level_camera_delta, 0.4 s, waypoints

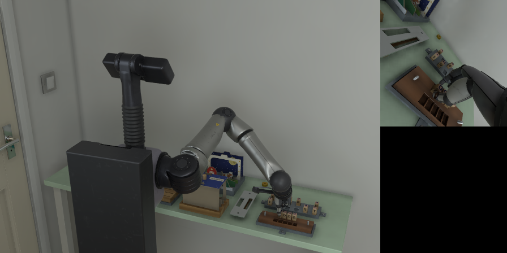R 319 870 1371, 0 100 2, 42 -1 91, 11, tips 13 23 104, 13 56 105, 6 37 60, -8 34 55. Base. Camera 917, 0 36 93, 100 1 0

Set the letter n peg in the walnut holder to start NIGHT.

R502473510499499501501t500500500i500500500m500500501r500500501 B500501501
